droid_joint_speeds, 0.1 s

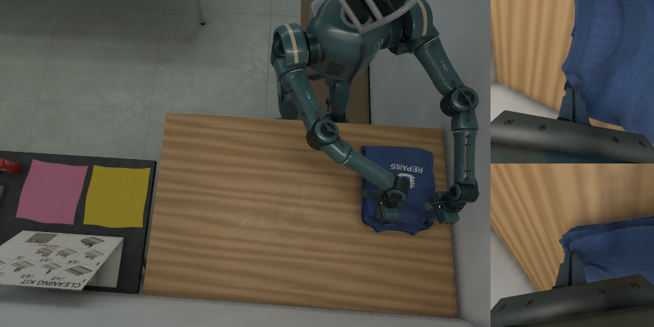R joints 90 -4 -102 42 -99 68 -22, 655 10 879, 37 -2 -93, -89 30 -35, 2. L joints 87 15 -100 34 95 -61 -89, 715 204 866, 35 -8 -93, -89 28 -36, 3. Torso joints 344. Base. Camera 590 -488 2018, -21 4 -98, 24 97 -1

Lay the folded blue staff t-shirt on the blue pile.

[-0.03, -0.03, 0.00, -0.14, -0.04, -0.14, -0.07, 0.96, -0.05, -0.06, 0.05, -0.14, -0.02, 0.14, -0.08, 0.95, 0.000, 0.000, 0.000, 0.00]
